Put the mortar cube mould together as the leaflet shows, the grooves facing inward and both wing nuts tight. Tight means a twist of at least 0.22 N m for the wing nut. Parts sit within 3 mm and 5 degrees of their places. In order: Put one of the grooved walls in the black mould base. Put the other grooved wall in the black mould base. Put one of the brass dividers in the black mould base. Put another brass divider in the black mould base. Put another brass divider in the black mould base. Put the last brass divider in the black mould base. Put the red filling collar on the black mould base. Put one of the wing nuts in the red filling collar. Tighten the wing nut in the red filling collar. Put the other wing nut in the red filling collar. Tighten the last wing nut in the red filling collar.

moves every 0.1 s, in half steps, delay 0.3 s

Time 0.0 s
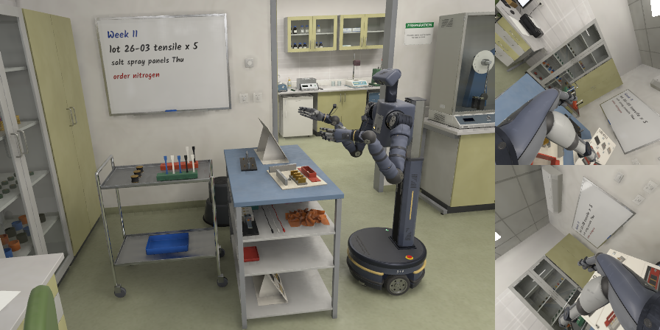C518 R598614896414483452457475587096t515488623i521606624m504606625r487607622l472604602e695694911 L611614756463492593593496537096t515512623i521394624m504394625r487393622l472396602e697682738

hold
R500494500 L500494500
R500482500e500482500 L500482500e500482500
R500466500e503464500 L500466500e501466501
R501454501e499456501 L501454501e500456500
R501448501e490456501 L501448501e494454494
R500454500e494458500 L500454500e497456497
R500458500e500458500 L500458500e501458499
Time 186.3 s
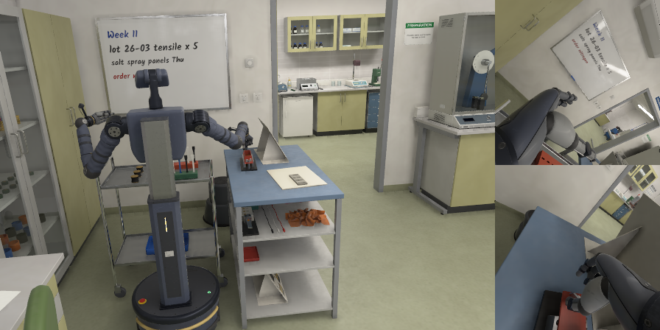C518 R490683916499600500526501597032t515514625i515578626m506543574r490540566l478539560e473640815 L277594847587492549549495413096t515512623i521394624m504394625r487393622l472396602e270662758

R541500482t495507499
R531502466t494505499
R514502458t493501499
R495504458t493497500
R475504466t496495500
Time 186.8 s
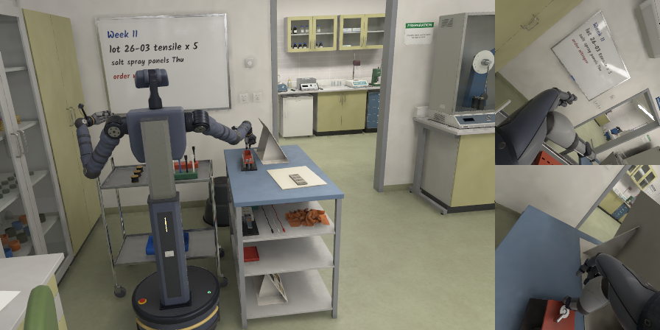C518 R498682917499600500526500596026t519520624i515578626m506543574r490540566l478539560e475638815 L276595847587492549549495413096t515512623i521394624m504394625r487393622l472396602e270662758

R465502487t498493501
R463500505t501494501
R475498508t503495501
R489498503t505497500
R501498493t507498500
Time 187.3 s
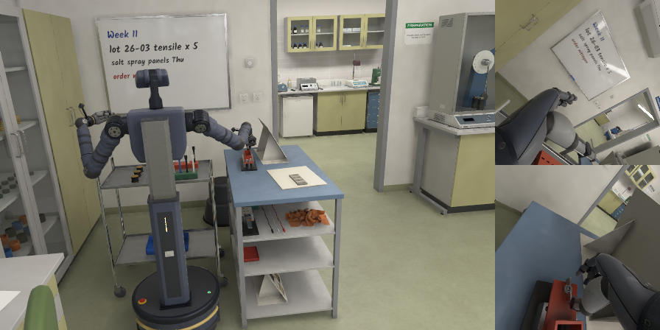C518 R494683910500600500526500596028t509518624i515578626m506543574r490540566l478539560e478643808 L277594847587492549549496413096t515512623i521394624m504394625r487393622l472396602e270662758

R506498483500500500500t508499500
R501498482t508499501
R499500487t503501500
R499500493t499502500
hold
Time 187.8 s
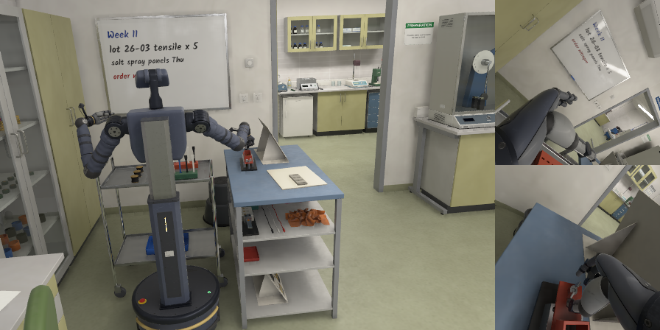C518 R493683908500600500526500597031t515514624i515578626m506543574r490540566l478539560e479644806 L277594847587492549549496413096t515512623i521394624m504394625r487393622l472396602e270662758

hold
hold
R500500500500480500500t500504500i500495500
R501500501501464499500t500505500
R503498500501474499500i500494500
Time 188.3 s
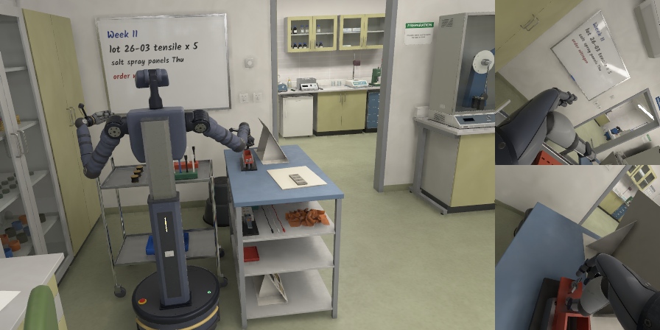C518 R493683907500600500526500597030t515516624i515578626m506543574r490540566l478539560e479645805 L277594847587492549549496413096t515512623i521394624m504394625r487393622l472396602e270662758

Rt500504500i500494500
Rt500504500i500494500
R500500500500504500500i500494500
R500502500500524500500t500504500i500494500
R499502499500546500500t500504500i500499500
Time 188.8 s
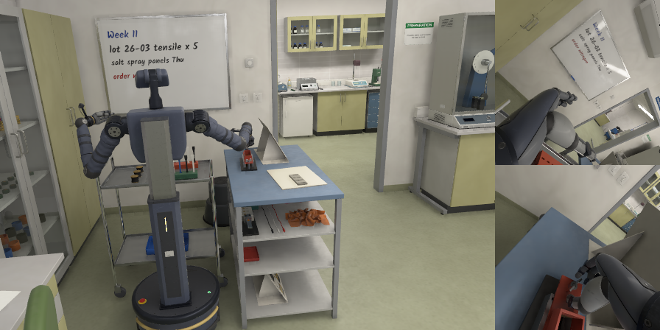C518 R493683907500600500509500600021t516521624i515571626m506543574r490540566l478539560e481643805 L277594847587492549549496413096t515512623i521394624m504394625r487393622l472396602e270662758

R500500497500556500500t500501500e487510504
R501500499500558500500t501511498i501485496m500500499r500500499l501500499
R500502500500556500500t503523493i504472490m500500497r500500497l501500497
R500500500500556500500t504529489i505467486
R501500499499558499500t505529488i505470486m500500497r500500497
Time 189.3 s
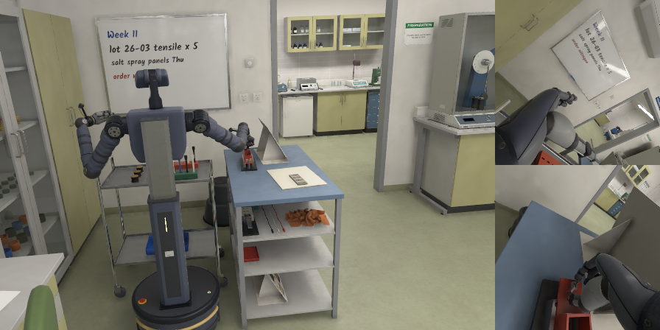C518 R493683907500600500542499591017t515525624i516569626m506543574r490540566l478539560e478646806 L277594847587492549549496413096t515512623i521394624m504394625r487393622l472396602e270662758

R501498499499558499500i503473487m500500497r500500497l501500497
R500498497500558500500m500500497
R501498496500558500500t510529488i505472486m500500497r500500497
R501498496497558500500t512529488i504471485m501500497r500500497l500500498
R501498496497554500500
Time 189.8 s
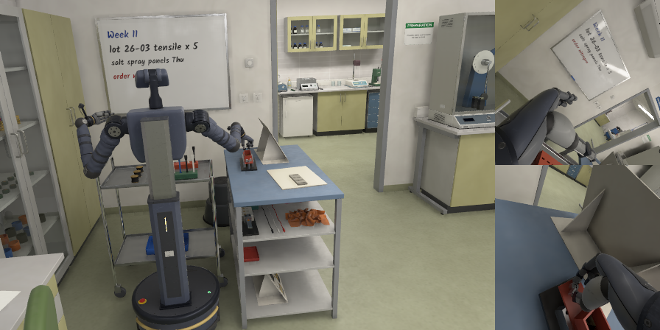C518 R493683908500600500583500557003t509533622i517558624m506543569r491540561l479539555e468646814 L276594847587492549549495413096t515512623i521394624m504394625r487393622l472396602e270662758

R500498494499534499500t514530487i505471485m500500497r499501498l500501498
hold
R500498494499504501500t517530488i504470485m500501498r499501498l500501499
hold
R500498497500500500500
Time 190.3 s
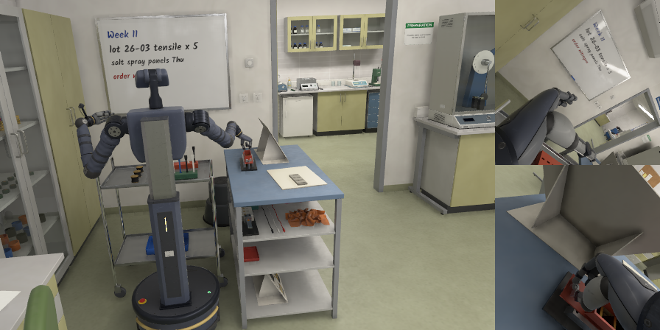C518 R493683908501600501598499519001t505535622i518557624m507544565r490540558l479540552e460641822 L277595848587492549549495413096t515512623i521394624m504394625r487393622l472396602e270662758

Rt519529488i504470484m500501499r500502499l500501499
hold
Rt520530487
R500500500500500500500
hold
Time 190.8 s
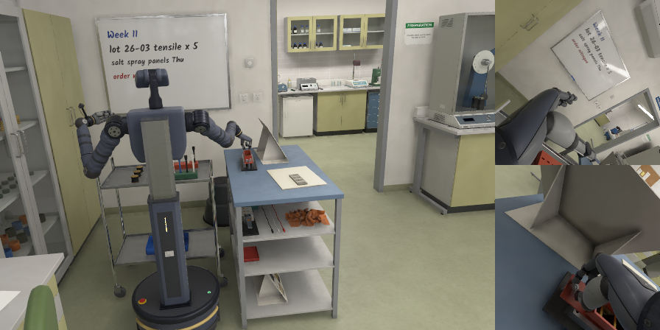C518 R493683908500600501598499519001t505535622i518556625m507545563r490543556l478541551e461642822 L277594847587492549549495413096t515512623i521394624m504394625r487393622l472396602e270662758

Rt521530487l500501500
hold
Rt519530488i504471484
R500500497497492500500t511514496i501486494
R501500496497474500500t500499500i500501500l500499500
R501500496497456500500t500498500i500501500
R500500497499446499500t499498500i500502500
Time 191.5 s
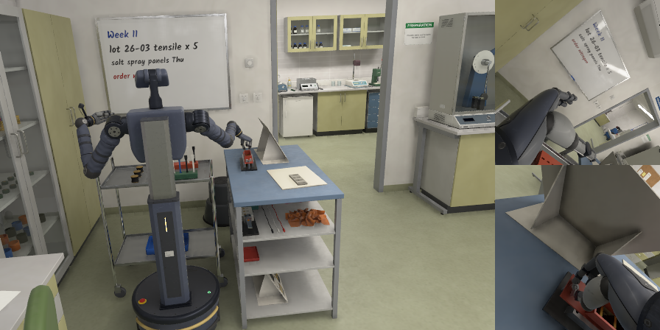C518 R493683908500600502598499520001t506535622i518556625m507545563r490543556l478542551e461642821 L277594847587492549549496413096t515512623i521394624m504394625r487393622l472396602e270662758

R500498497500444500500t499497500i500502500
R500496497500444500500t502492501i499509500m500499503r500499502l501499502
R500482500500460500500t505484501i498520499m500499506r500499504l501499503
R500466500500482500500t507485501i498519499r500497505l501498504
R499442499500494500500t506490501i498512500m500500506r500499506l501499505
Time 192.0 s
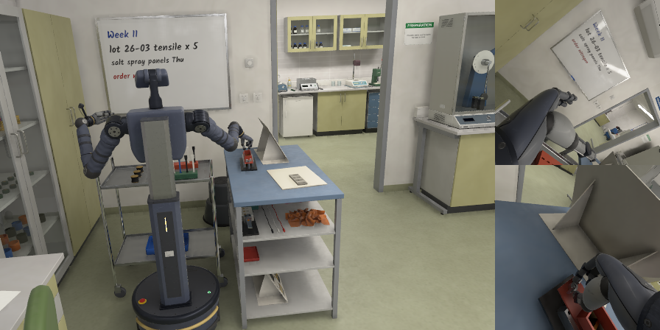C518 R493682907500600500579500561008t506531622i518561626m507545563r490543556l478541551e470647811 L277594847587492549549496413096t515512623i521394624m504394625r487393622l472396602e270662758

R497420497499496499500i499503500m500500505r500500504
R493406487493484493500t502498501m500499505r500501504l500500503
R485404473486466483500r500500502l500500502
R479420465485456479500t501500500r500500502l500500502
R480438463486456477500r500499501e537476483
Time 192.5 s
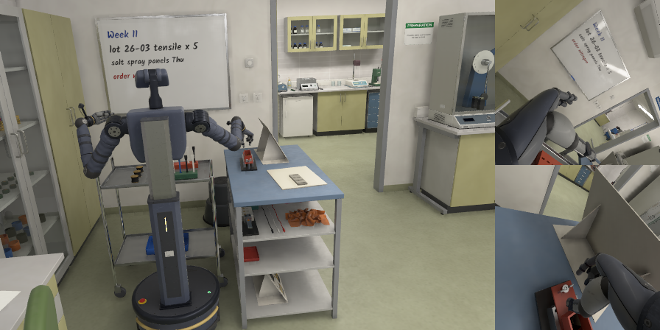C518 R493670907501600500569499572032t513515624i515580625m507544571r490541563l479539557e474644811 L277594847587492549549496413096t515512623i521394624m504394625r487393622l472396602e270662758

R485458470487464482500
R492472480490476487500
R493486490496486493500
R497494497
hold
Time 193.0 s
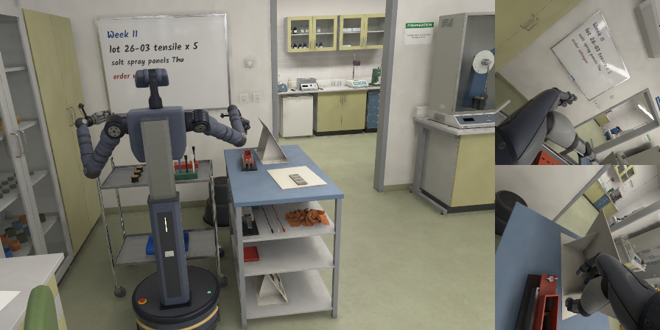C518 R489649898523597491538499593032t515514624i515580625m507543574r490540566l478539559e483637808 L277594847587492549549496413096t515512623i521394624m504394625r487393622l472396602e270662758

hold
hold
hold
hold
hold
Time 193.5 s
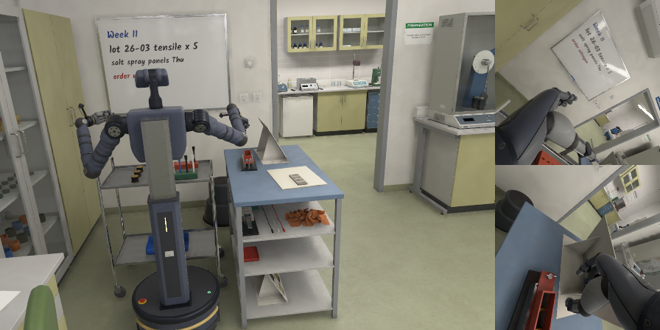C518 R488648897525596491534499594032t515514624i515580625m507543574r490540566l478539559e483636808 L277594847587492549549496413096t515512623i521394624m504394625r487393622l472396602e270662758

hold
hold
hold
hold
hold
